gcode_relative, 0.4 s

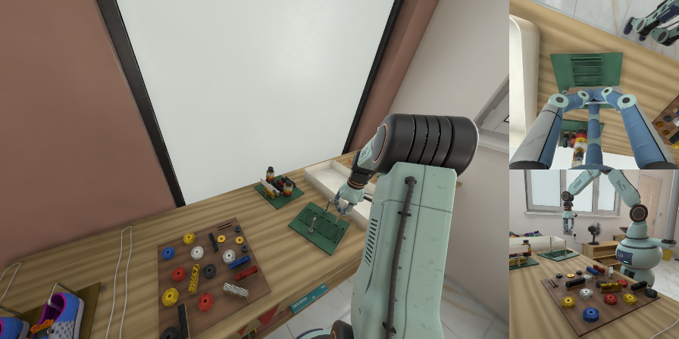R 328 -396 199, -1 1 -100, 19 98 1, 2, tips 0 -8 146, 6 3 146, -11 6 147. Base. Camera 48 172 780, 73 -36 -58, -44 -90 0

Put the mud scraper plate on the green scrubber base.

G91 G1 X-16.0 Y-24.2 Z-83.3 A0.4 B-0.2 C1.0 S0.0
